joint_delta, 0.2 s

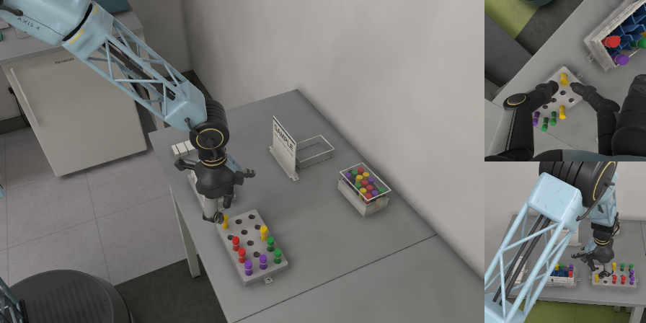R joints 46 42 16 104 -14 35 -60, 622 -356 94, 4 3 -100, 79 61 5, 24, tips 0 -25 176, 30 122 159, 0 23 178, -30 125 157. Torso joints 583. Base. Camera 349 -1009 910, 34 65 -68, 86 -50 -5

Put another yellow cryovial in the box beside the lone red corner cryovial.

R502501502499501500498501t500499499i500503497m500500500r500500500 B500500500
